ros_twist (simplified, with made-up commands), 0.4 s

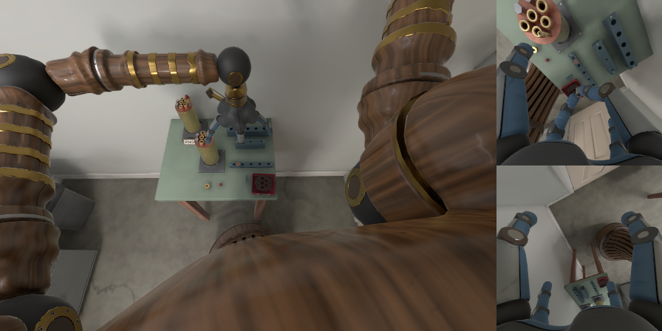R 108 -752 427, 0 0 -100, 0 100 0, 195, tips 0 -110 179, 109 0 179, 0 109 179, -109 0 179. L 471 -144 249, 0 0 -100, 97 -22 0, 6, tips 0 12 178, 116 0 177, 0 -14 178, -116 0 177. Base. Camera 93 -28 829, 40 -16 -91, -37 -93 0

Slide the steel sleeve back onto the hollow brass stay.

right_twist: {linear: {x: 0.000, y: 0.001, z: 0.001}, angular: {x: 0.00, y: 0.00, z: 0.00}}
right_gripper: {position: 0.195}
right_thumb: {thumb_x: 0.000, thumb_y: 0.000, thumb_z: 0.000}
right_index: {index_x: 0.000, index_y: 0.000, index_z: 0.000}
right_middle: {middle_x: 0.000, middle_y: 0.000, middle_z: 0.000}
right_ring: {ring_x: 0.000, ring_y: 0.000, ring_z: 0.000}
left_twist: {linear: {x: 0.102, y: 0.173, z: 0.082}, angular: {x: 0.01, y: -0.01, z: -0.23}}
left_gripper: {position: 0.000}
left_thumb: {thumb_x: 0.000, thumb_y: 0.000, thumb_z: 0.000}
left_index: {index_x: 0.000, index_y: 0.000, index_z: 0.000}
left_middle: {middle_x: 0.000, middle_y: 0.000, middle_z: 0.000}
left_ring: {ring_x: 0.000, ring_y: 0.000, ring_z: 0.000}
cmd_vel: {linear: {x: 0.000, y: 0.000}, angular: {z: 0.000}}
